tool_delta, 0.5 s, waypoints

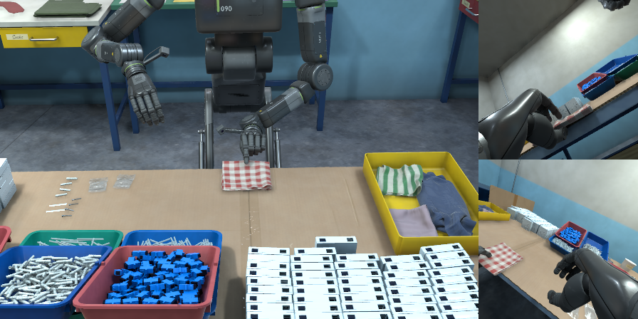R -234 662 1271, 33 90 -30, 19 -38 -91, 32, tips 15 23 124, 21 70 125, 4 71 125, -13 71 122, -28 73 109. L 13 794 1241, -4 46 -89, -1 89 46, 8, tips 15 -30 124, 15 -63 125, 6 -44 74, -10 -40 66, -21 -39 59. Base. Camera 808, -1 53 85, 100 1 0

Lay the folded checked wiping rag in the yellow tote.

R500500500500500500501t500500500i500500500m500500500r500500500l500500500 L500503499500500500492t499492500i500510500m500500500r500500500l500501500 B500500500
